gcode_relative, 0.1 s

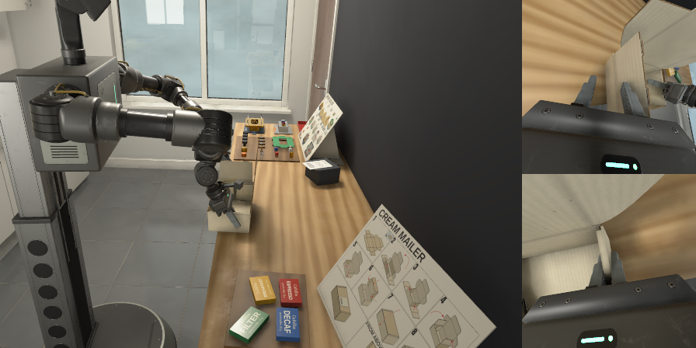R 526 -81 38, 50 -6 -87, -13 -99 -1, 9. L 525 207 110, 56 -57 -60, -36 -82 44, 44. Base. Camera 448 -1234 746, 12 90 -41, 99 -11 4

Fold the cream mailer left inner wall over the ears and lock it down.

T1 G91 G1 X0.0 Y0.0 Z0.0 A0.0 B0.0 C0.0 S0.0
T2 G91 G1 X5.3 Y-5.6 Z3.2 A-1.0 B3.7 C0.8 S56.4
